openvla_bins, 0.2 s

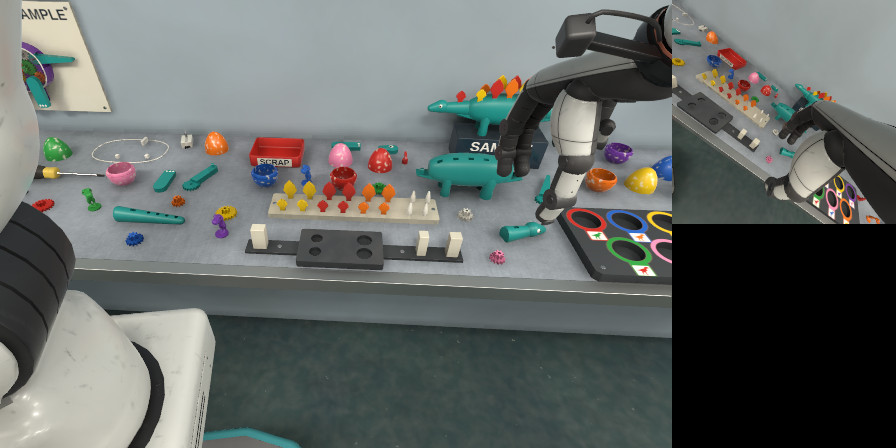R 247 -50 492, -2 77 64, -4 -64 77, 79, tips 22 17 177, 34 117 178, 9 117 178, -14 57 93, -30 55 84. Base. Camera 491, 1 -76 -65

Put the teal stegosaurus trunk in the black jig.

133 112 162 128 130 130 130 128 130 128 128 126 128 128 126 129 127 128 128 127 128 128 128 128 128
